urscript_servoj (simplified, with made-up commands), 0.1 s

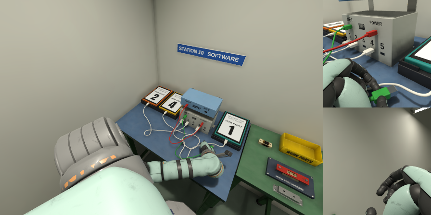R joints 14 49 -35 132 -6 -79 140, 474 -218 258, 77 34 -54, 61 -63 48, 14, tips 14 21 91, 14 58 91, 5 36 63. L joints 8 12 -27 94 114 94 -76, 468 235 23, 65 -6 -75, -10 -99 -1, 3, tips 15 -27 91, 15 -49 92, 6 -36 54. Torso joints 335. Base. Head 55 42. Camera 62 68 672, 40 62 -68, 82 -57 -4
right: servoj([0.2447, 0.8613, -0.6163, 2.2965, -0.1012, -1.3747, 2.4374])
right: rq_move(212)
right: set_thumb([0.014, 0.021, 0.091])
right: set_index([0.014, 0.058, 0.091])
right: set_middle([0.005, 0.036, 0.063])
left: servoj([0.1401, 0.2125, -0.4778, 1.6403, 1.9822, 1.6361, -1.3224])
left: rq_move(245)
left: set_thumb([0.015, -0.027, 0.091])
left: set_index([0.015, -0.049, 0.092])
left: set_middle([0.006, -0.036, 0.054])
set_torso([0.335])
set_base([0.000, 0.000, 0.0000])
set_head([0.9669, 0.7251])

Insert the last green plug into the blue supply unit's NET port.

right: set_thumb([0.014, 0.021, 0.090])
right: set_middle([0.005, 0.037, 0.062])
left: servoj([0.1390, 0.2063, -0.4605, 1.6918, 1.9552, 1.6971, -1.3735])
left: rq_move(255)
left: set_thumb([0.018, -0.051, 0.075])
left: set_index([0.020, -0.027, 0.074])
left: set_middle([0.006, -0.037, 0.053])
set_head([0.9659, 0.7252])
